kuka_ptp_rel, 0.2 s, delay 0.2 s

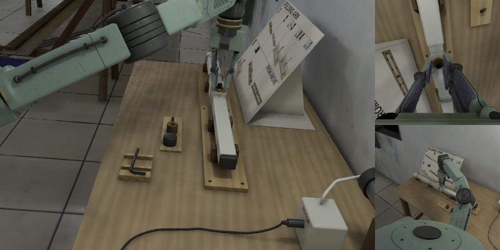R joints -11 118 -104 56 -59 95 161, 711 410 101, 0 0 -100, -99 11 0, 22. Torso joints 579. Base. Camera 664 -642 513, -3 88 -47, 99 8 9

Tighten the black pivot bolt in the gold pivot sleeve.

PTP_REL {A1 0.24, A2 -1.11, A3 2.45, A4 0.06, A5 -2.17, A6 1.14, A7 -21.81}
